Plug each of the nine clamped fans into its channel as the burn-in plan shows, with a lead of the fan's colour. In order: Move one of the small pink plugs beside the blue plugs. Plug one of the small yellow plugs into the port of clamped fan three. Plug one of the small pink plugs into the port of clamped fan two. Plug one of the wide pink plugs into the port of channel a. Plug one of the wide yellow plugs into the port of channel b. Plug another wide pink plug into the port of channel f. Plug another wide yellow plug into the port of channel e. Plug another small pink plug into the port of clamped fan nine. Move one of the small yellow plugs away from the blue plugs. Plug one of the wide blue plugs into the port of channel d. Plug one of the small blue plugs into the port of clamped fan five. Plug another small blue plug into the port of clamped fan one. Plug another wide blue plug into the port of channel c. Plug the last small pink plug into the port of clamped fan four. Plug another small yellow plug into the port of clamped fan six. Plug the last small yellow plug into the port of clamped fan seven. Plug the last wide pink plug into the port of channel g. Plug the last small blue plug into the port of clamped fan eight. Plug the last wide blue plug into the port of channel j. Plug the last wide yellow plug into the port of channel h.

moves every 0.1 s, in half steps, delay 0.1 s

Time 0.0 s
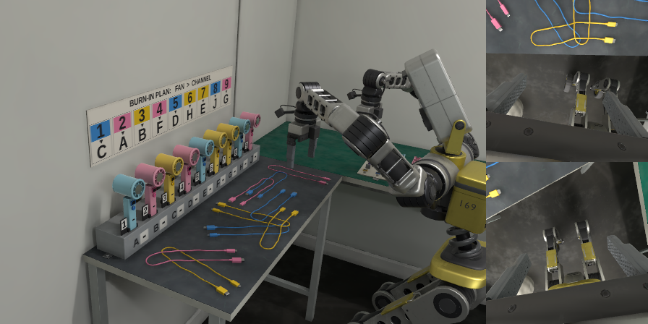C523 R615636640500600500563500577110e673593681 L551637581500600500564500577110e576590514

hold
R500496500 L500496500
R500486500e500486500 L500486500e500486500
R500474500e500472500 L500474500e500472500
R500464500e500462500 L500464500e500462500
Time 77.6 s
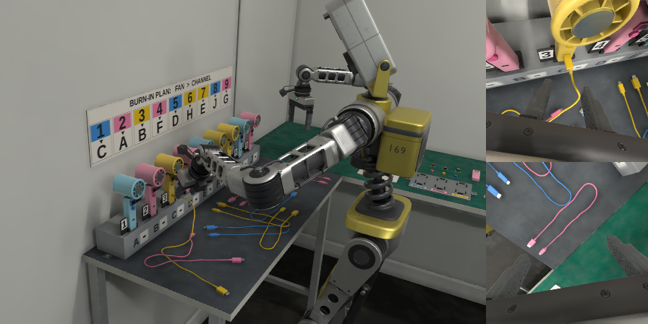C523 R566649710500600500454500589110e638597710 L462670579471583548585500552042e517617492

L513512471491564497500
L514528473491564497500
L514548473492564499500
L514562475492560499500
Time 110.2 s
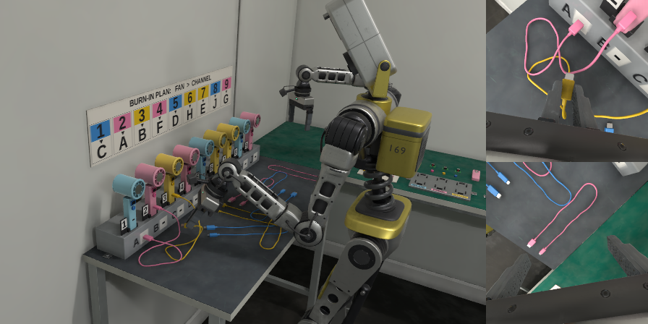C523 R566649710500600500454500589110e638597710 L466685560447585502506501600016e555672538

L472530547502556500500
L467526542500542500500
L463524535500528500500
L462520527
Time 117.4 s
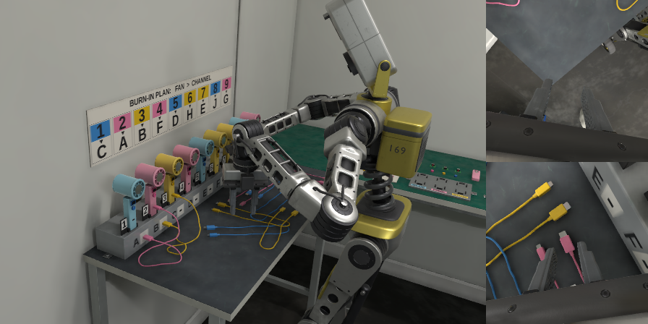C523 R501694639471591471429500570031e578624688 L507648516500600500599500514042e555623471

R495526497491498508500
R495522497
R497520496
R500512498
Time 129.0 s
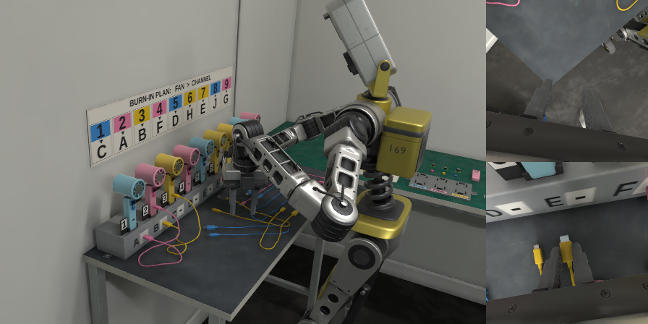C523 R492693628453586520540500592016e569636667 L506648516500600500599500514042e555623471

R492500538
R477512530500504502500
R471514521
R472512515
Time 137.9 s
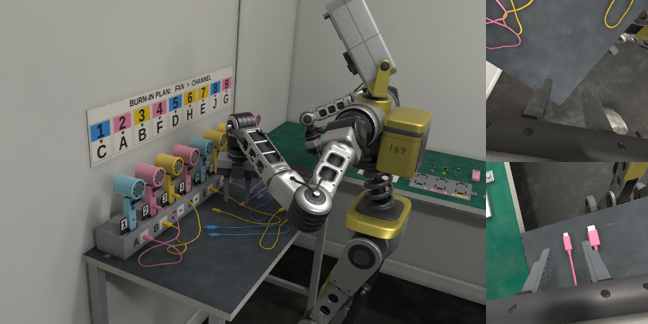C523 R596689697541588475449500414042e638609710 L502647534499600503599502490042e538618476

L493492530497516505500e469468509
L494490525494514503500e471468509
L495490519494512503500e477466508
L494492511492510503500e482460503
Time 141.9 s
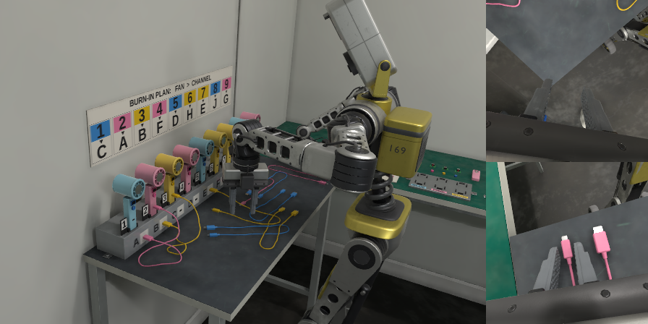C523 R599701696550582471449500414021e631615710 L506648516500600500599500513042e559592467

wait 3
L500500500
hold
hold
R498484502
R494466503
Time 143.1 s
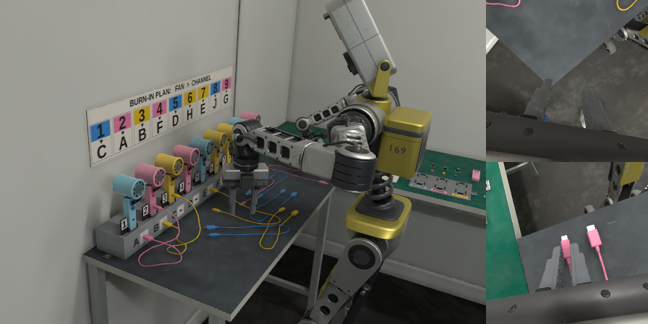C523 R595692698545582464437501422012e632612710 L506648516500600500599500513042e559592467

R457488511500558500500
R453488512500562500500
R453488512500564500500e504492501
R453488512500564500500
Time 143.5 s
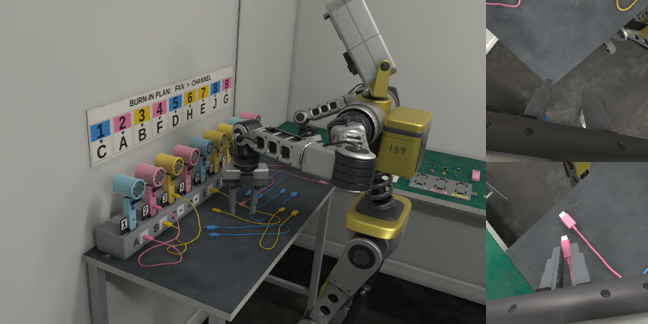C523 R586690700528581449411501454012e632613710 L506648516500600500599500513042e559592467

R453488512500564502500
R453488512498564502500
R453488512498564500500
R453488512500564500500
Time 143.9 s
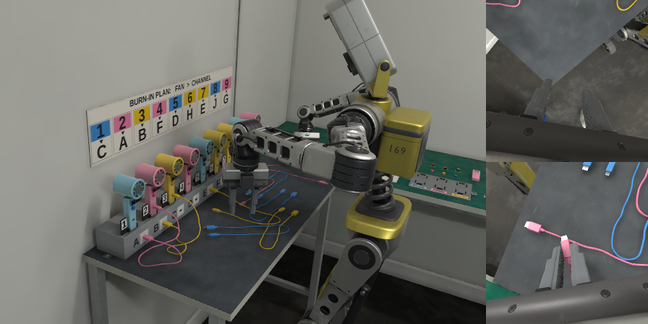C523 R576687703499581442400500502012e635611710 L506648516500600500599500513042e559592467

R453488512500562500500
R455486512500562500500
R453486512500564500500
R453488512500564502500
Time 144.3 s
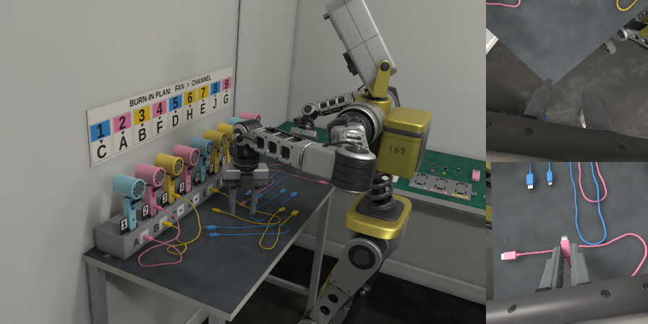C523 R564684706469581451416501554012e642609709 L506648516500600500599500513042e559592467

R453488512500564502500e522486496
R453488512500564500500e516486497
R453488512500564500500e510490498
R455490512500564500500e502488502
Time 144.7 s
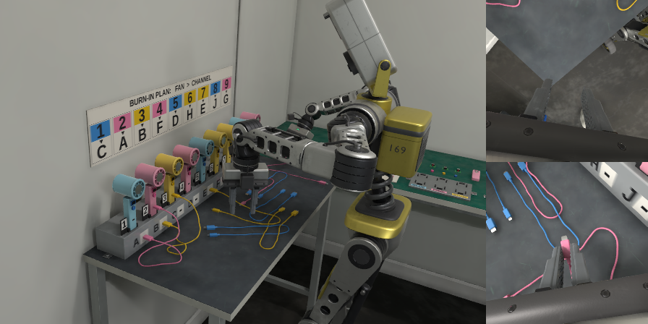C523 R555682708451581469446500584012e645607709 L506648516500600500599500513042e559592467

R460488513500560500500e494490503
R461488511500554500500e490500502
R463490508498552500500e482504503
R463492508498552500500e476510504
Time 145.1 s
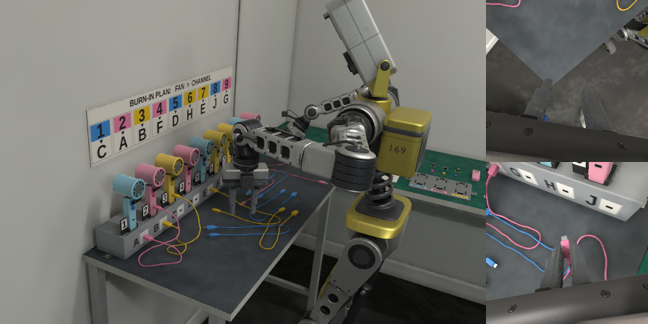C523 R545679711441581495492500600012e643606709 L506648516500600500599500513042e559591467

R463490510500554500500e476518504
R461490511502556502500e468524503
R458488513502556502500e452528502
R456490518500544502500e450520503
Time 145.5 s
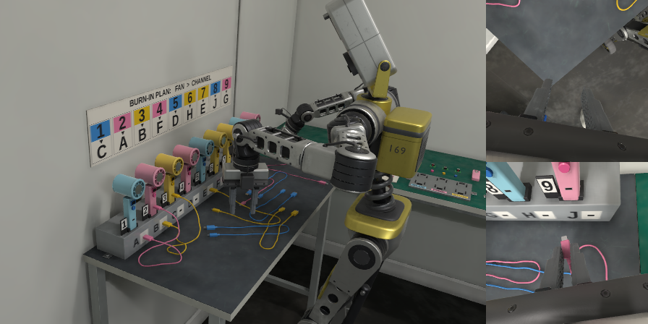C523 R537677712443580517527499596012e638610710 L506648516500600500599500513042e559592467

R455494520500530502500
R459496519500516500500
R466498516
R481500509
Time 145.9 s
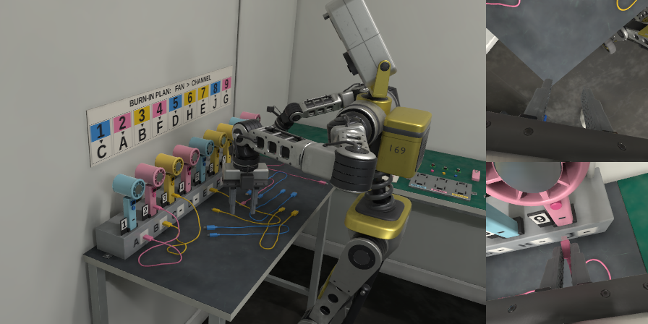C523 R527676717447580528546500589012e625614710 L506648516500600500599500513042e559592467

R494500503
hold
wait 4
R502502502
hold
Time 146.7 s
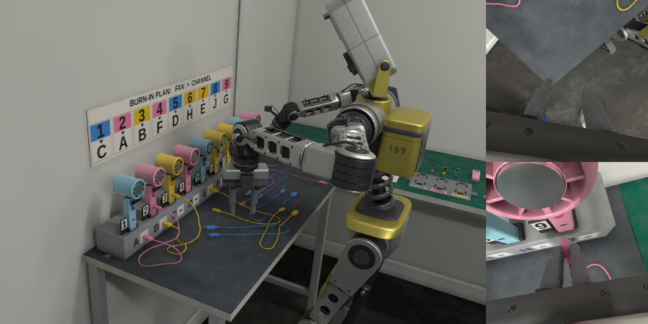C523 R526676717447580528545500589012e625614710 L506648516500600500599500513042e559592467

hold
hold
R491494506
R483490509
R483494507500500502500
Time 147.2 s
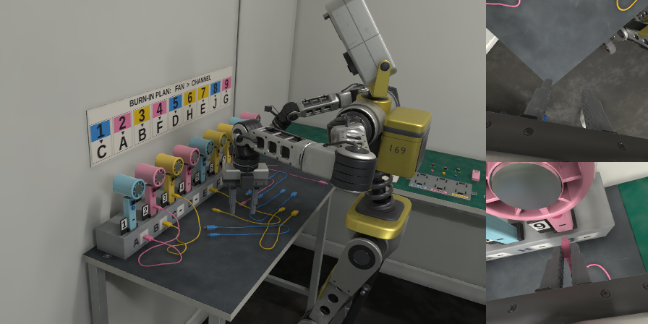C523 R525675718447580528546500589012e624614710 L506648516500600500599500513042e559592467

R487498506
R489502506
R489502506
R489502506
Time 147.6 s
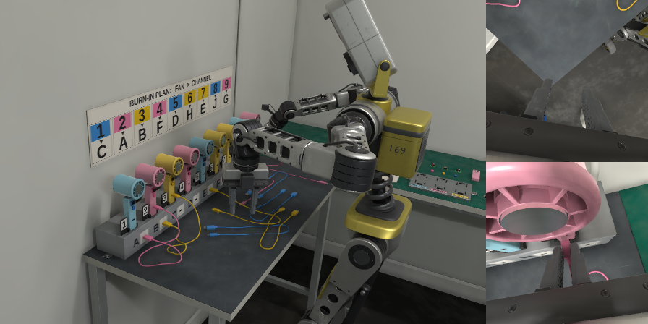C523 R523675720446580528546500589012e622614710 L506648516500600500599500513042e559592467

R485502509
R482500511
R480500512
R480500512
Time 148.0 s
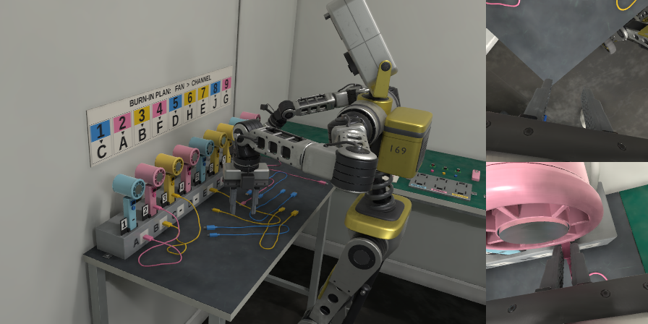C523 R522675720447580527546500589012e621614710 L507648516500600500599500513042e559592467

R481498509
hold
hold
R487500506
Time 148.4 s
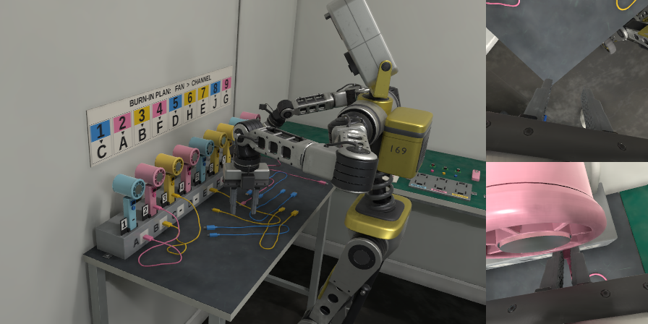C523 R521675720448581527546500589012e620614710 L507648516500600500599500513042e559592467

R492500503
R496500501
R498500500
R498500500500500502500
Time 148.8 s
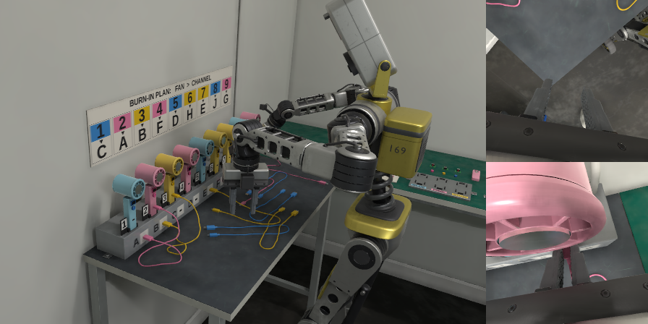C523 R521675720447580528546500589012e621615710 L506648516500600500599500514042e559592467

hold
hold
R498500500500500500513
hold
R500500500
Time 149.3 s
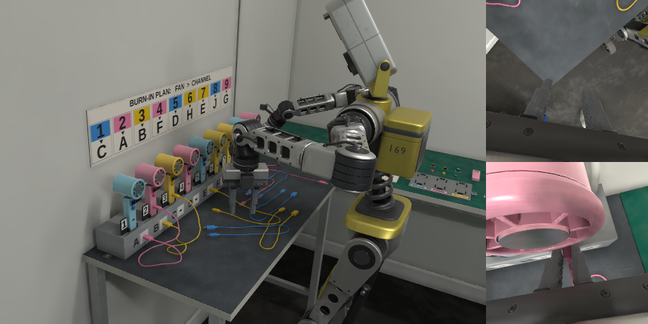C523 R521675720447580528546500589025e620615710 L506648516500600500599500513042e559592467

hold
R506494497 L499504506500498500500
R513482494 L497510521502494500500
R523468492500498498500 L493516540506488501500
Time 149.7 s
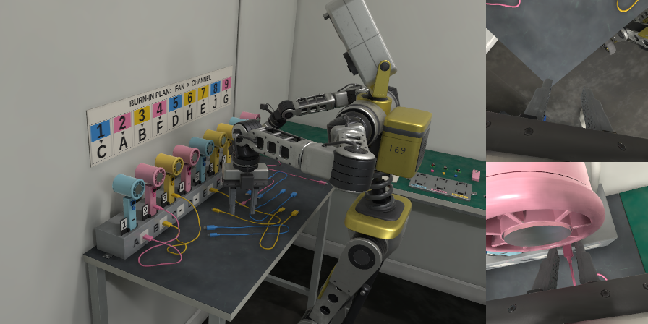C523 R523673720446580528546500589025e622614710 L506649518500600501599500515042e557592467

R532458486497492496500 L490526561509480503500
R542456487494482489518 L486534582513474504500
R553464489493470481500 L482542598515470506500
R561468488491460473500 L482546609515466506500
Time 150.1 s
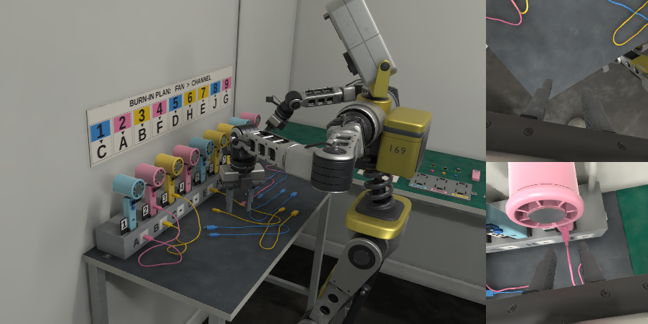C523 R532664717450585518534500594043e631608711 L503656535497600509594500534042e545595471

R566466485493452469500 L481546613515466507500
R571464486494450466500 L479548613515466507500
R573464486496448464500 L481548613516464509500
R573466486500448465500 L479546613514464512500
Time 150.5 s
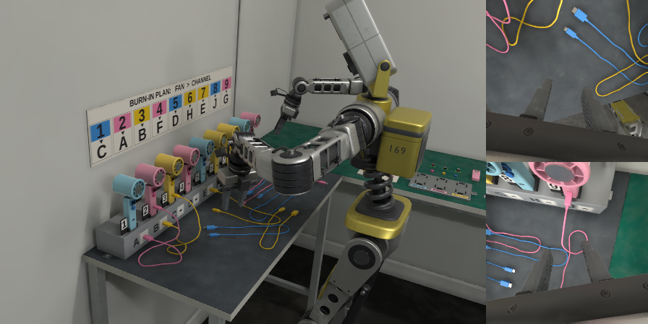C523 R547657714470595500497499600043e636604711 L499667560487598518582500558042e526603482

R571466488504450465500e504478499 L479546613514464512500e422546578
R565468489507454468500 L479548613514464512500
R557472488507460472500 L479548613513464514500
R545480492506470479500 L480548611511464514500
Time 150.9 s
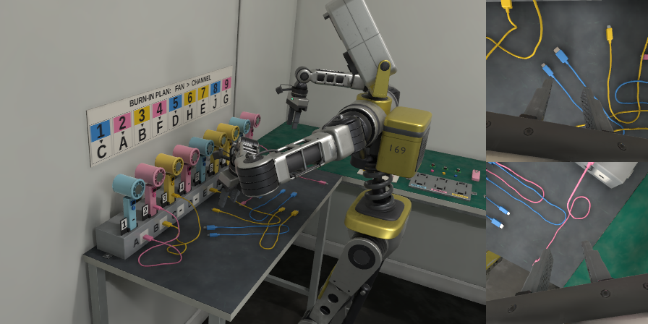C523 R560650711490599497467499594043e637601711 L495676582475595521566500575042e513612496

R530486495506478485500 L478546611511464514500
R516492497503488491500 L479542603509468515500
R506498499 L483538588506472513500
L487528567504478510500
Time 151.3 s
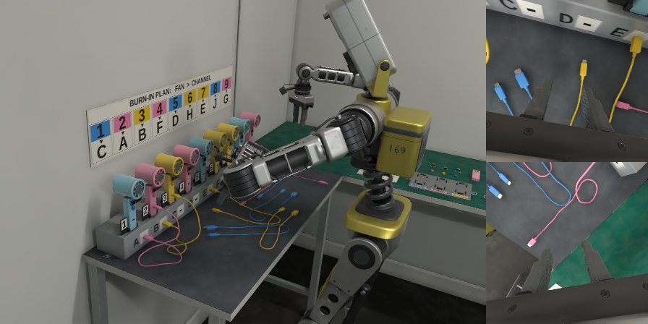C523 R566647710500600500454500589043e637599711 L491687608459589519542500591042e505629526

L489518544503484508500
L492512526501492506500
hold
R500500500
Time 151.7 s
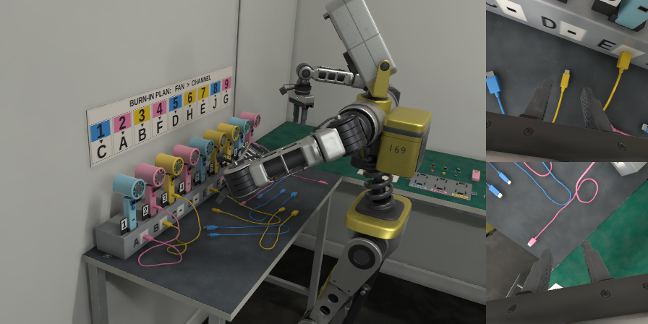C523 R566648710500600500454500589043e637600711 L490690615455588517536501593042e505632535

hold
hold
hold
L496512501503500508480e500500498
L490526502506502513500
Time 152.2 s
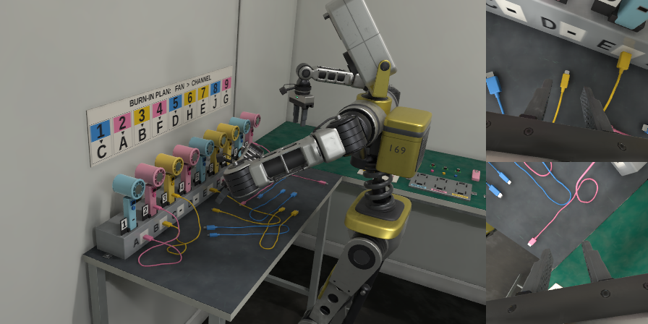C523 R566648710500600500454500589043e637600711 L489690615454587517536500593040e505632534

L487536504509504517500
L487542504509502519500
L490538504504502513500
L496528501
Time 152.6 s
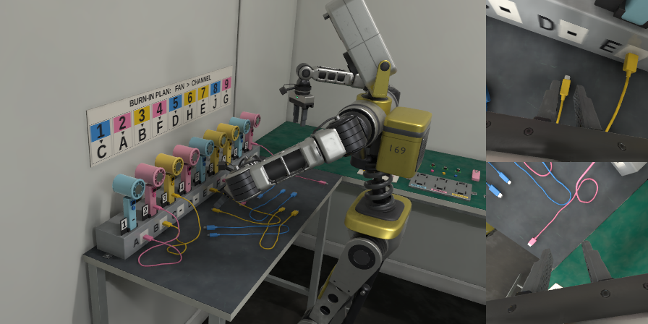C523 R566647710500600500454500589043e637600711 L487697615445580523537499593022e507636534

L498514500
L500506500
hold
L500500500502500500478
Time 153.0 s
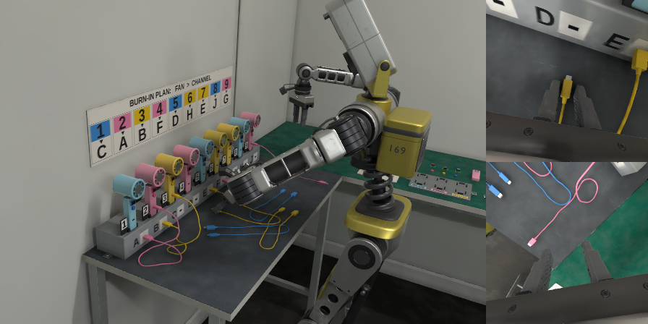C523 R566647710500600500454500589043e637600711 L486701616443579523538500593022e508638534

hold
hold
hold
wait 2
L502484500
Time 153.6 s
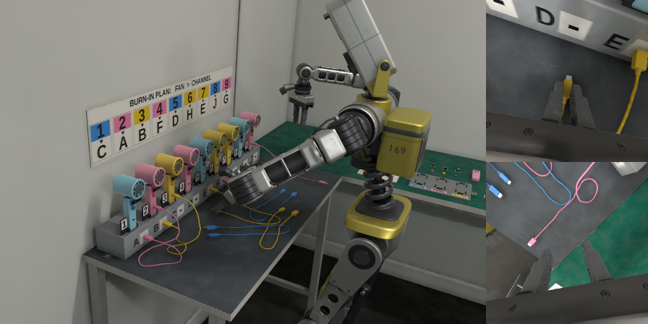C523 R566648710500600500454500589043e637600711 L486701616443579524538499593011e508638534

L505468495500498500500
L507462485500490500500
L511466470500480500500e496490490
L516470453500468500500e500496486
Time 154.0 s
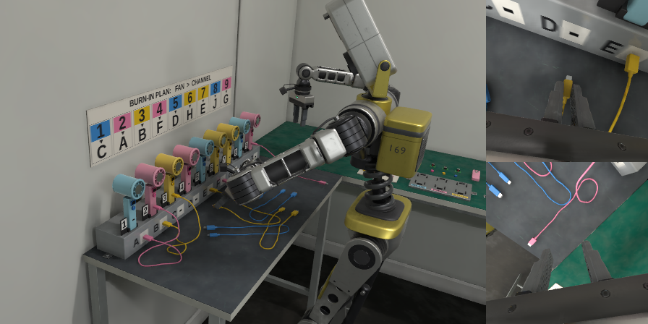C523 R566648710500600500454500589043e637599711 L488695613442579521533499594011e507636532

L521472435500458500500e504504485
L527474420500448500500e507510485
L531478409500440500500e511514484
L532486405498436500500e515516483
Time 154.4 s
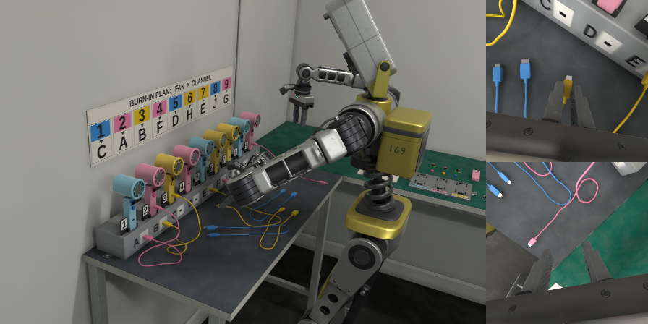C523 R566648710500600500454500589043e637600711 L492689600438579504505499600011e508637529

L532494405498434498500e517520481
L532502405500434498500e510508478
L532512405500436498500e488472480
L530522406498438500500e482460481
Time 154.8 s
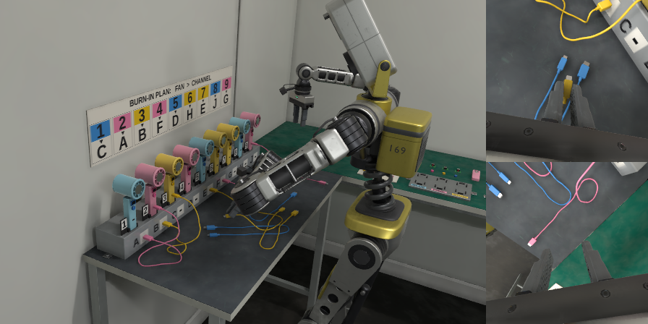C523 R566648710500600500454500589043e637599711 L500688577446579472452499588011e510637523

L529530408498438498500e495478472
L527534420500446498500e510498466
L523534435500456498500e517508467
L517530455500470500500e514508475
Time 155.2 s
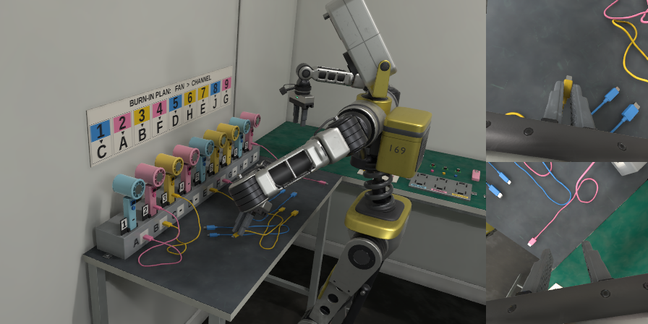C523 R566648710500600500454500589043e637600711 L505693560461579453422500563011e510634517

L509526470500480500500
L504524485
L501524496
L502514500500500500500
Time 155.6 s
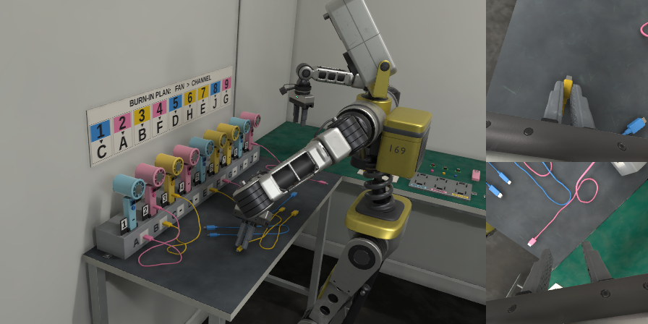C523 R566647710500600500454500589043e637600711 L508699553470579447413500549011e512636514

L500504500
hold
hold
L500500500500500500512
hold
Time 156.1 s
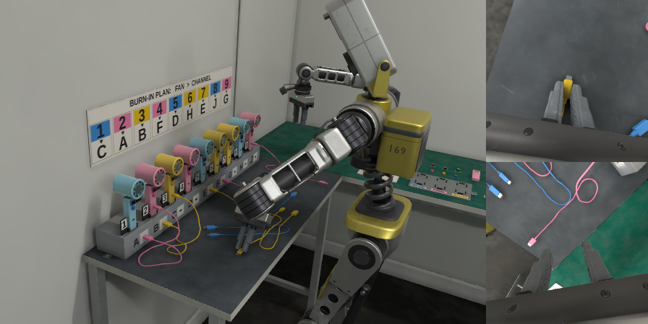C523 R566648710500600500454500589043e637600711 L508701552470579447413500549012e513637514

hold
hold
L500492502
L503478506
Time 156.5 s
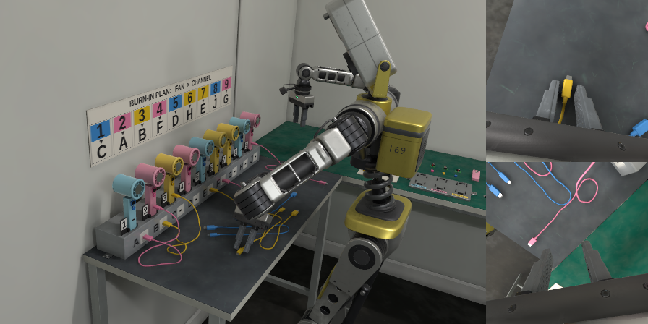C523 R566648710500600500454500589043e637600711 L508701552470579447413500549023e513637514

L502464512502502500500
L495458519504510497500
L481456530505522495519e485474505
L469458544509536494500e481466505
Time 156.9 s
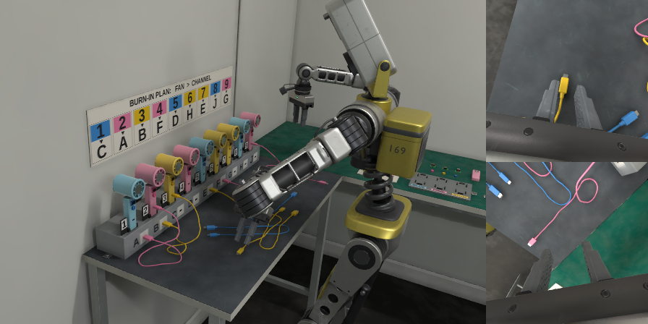C523 R566647710500600500454500589043e637600711 L507693556468581450416500554023e511633514

L459468558511546492500e481468507
L453478567510554488500e483470507
L449490572510558486500
L447502572510558486500
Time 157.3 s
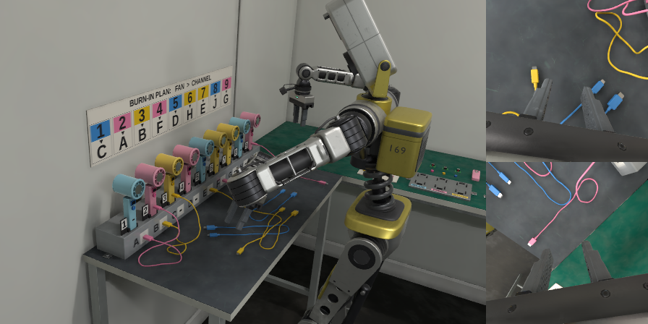C523 R566647710500600500454500589043e637599711 L498686569460587470441500580042e507626516

L452510565510554486500
L461514555506546487500
L471514542504534489500
L479510530503524493500
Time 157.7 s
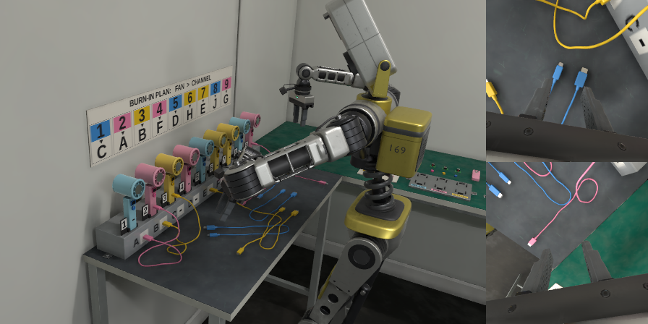C523 R566648710500600500454500589043e637599711 L488689583462592490475500597042e505625518

L489506516502514498500
L495502507
hold
hold
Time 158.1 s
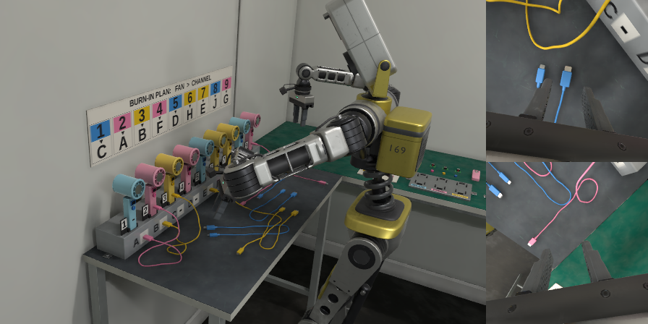C523 R566648710500600500454500589043e637599711 L486690586463593494483500599042e505625518

hold
L496516499499500504485
L491532497498500513500
L489540498497500517500e502516512
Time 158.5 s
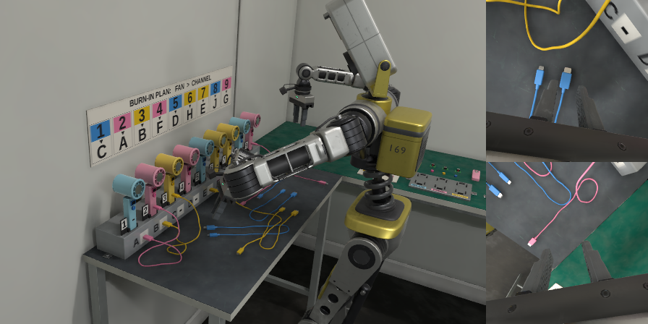C523 R566648710500600500454500589043e637599711 L485693586459591493483500599027e506626519

L489542498497502517500e503516516
L491538497498500511500
L495530497499500504500
L496516499
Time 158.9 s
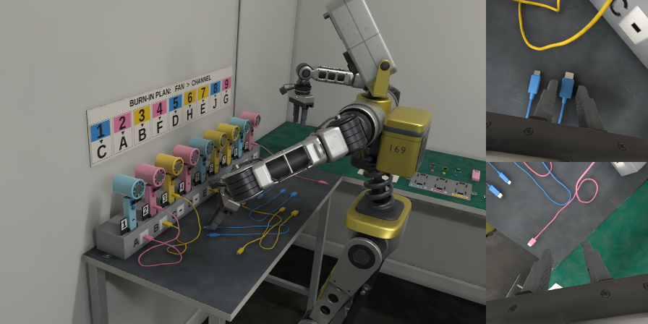C523 R566647710500600500454500589043e637599711 L483701585451587492483500599027e506630522

L500504500
hold
L500504500500500500473
hold
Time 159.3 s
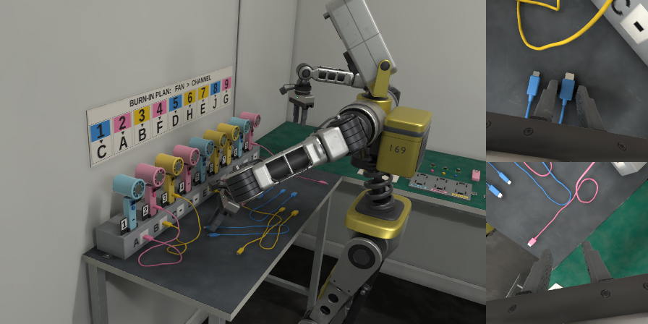C523 R566648710500600500454500589043e637599711 L483702585451587492484500599027e506630522

hold
hold
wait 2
L502486500
L504468501
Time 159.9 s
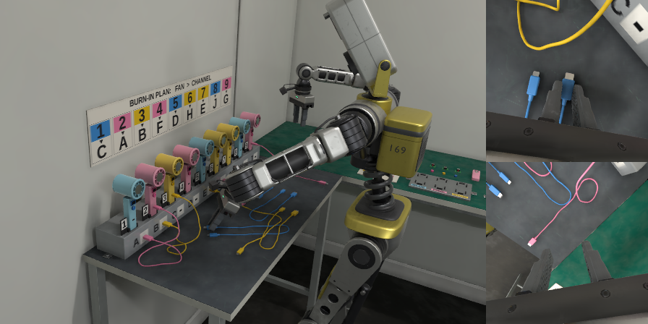C523 R566648710500600500454500589043e637599711 L483702585451587492483500599016e506630522

L504452511500506500500
L504444524500514500500
L501442540500526500500
L498446557500538500500e485472517
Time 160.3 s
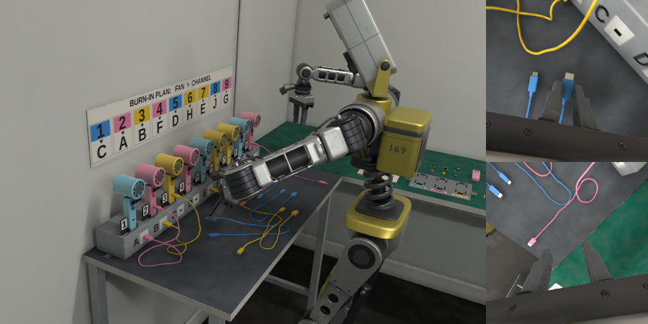C523 R566647710500600500454500589043e637599711 L484691589450587496491500600016e505625522

L498466569500546500500e484474525
L498488573500550500500
L498516571500548502500
L495534564502542502500
